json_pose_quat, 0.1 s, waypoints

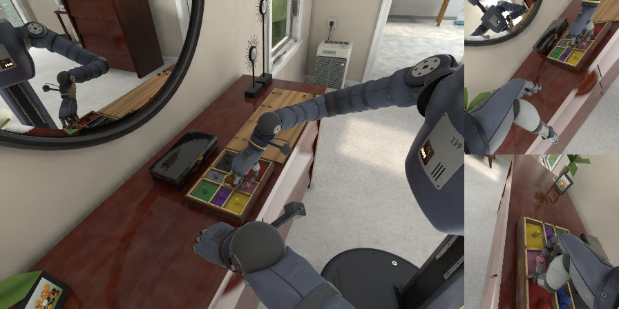R 556 -103 816, 1 0 -100, 74 67 0, 9, tips 18 29 107, 18 63 108, 7 44 65, -10 42 57, -22 41 52. L 539 226 951, 0 0 -100, -77 64 0, 96, tips 15 12 123, 21 -106 124, 4 -106 125, -13 -107 122, -28 -104 102. Base. Camera 443 475 1461, 19 -73 -65, -98 -18 -9
{"right": {"position": [0.556, -0.103, 0.816], "rotation": [0.004, 0.405, 0.914, 0.001], "gripper": 0.009, "thumb": [0.018, 0.029, 0.107], "index": [0.018, 0.063, 0.108], "middle": [0.007, 0.044, 0.065], "ring": [-0.010, 0.042, 0.057], "little": [-0.022, 0.041, 0.052]}, "left": {"position": [0.539, 0.226, 0.951], "rotation": [0.001, -0.425, 0.905, 0.001], "gripper": 0.096, "thumb": [0.015, 0.012, 0.123], "index": [0.021, -0.106, 0.124], "middle": [0.004, -0.106, 0.125], "ring": [-0.013, -0.107, 0.122], "little": [-0.028, -0.104, 0.102]}, "base": [0.000, 0.000, 0.000]}

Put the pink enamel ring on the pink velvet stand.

{"right": {"position": [0.556, -0.103, 0.811], "rotation": [-0.001, 0.404, 0.915, 0.000], "gripper": 0.000, "thumb": [0.018, 0.033, 0.105], "index": [0.019, 0.059, 0.106], "ring": [-0.010, 0.042, 0.058], "little": [-0.021, 0.041, 0.053]}, "left": {"position": [0.539, 0.225, 0.951]}}
